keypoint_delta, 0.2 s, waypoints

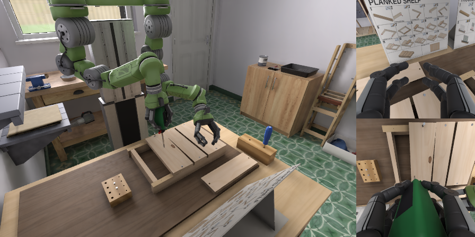R -79 427 664, 11 99 -4, 83 -7 56, 18, tips 21 -16 144, 18 18 146, -18 16 145, -18 -17 145. L 134 514 649, 18 58 -80, -97 -1 -23, 30, tips 18 23 147, 18 -23 147, -18 -23 147, -18 23 147. Base. Camera 700, -1 52 86, 100 1 0

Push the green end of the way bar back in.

R501511561514498509490500492t497535477i500447458m500450458r500551458 L504501500498502499506501502t500500500i500500501m500500500r500500500 B500500500
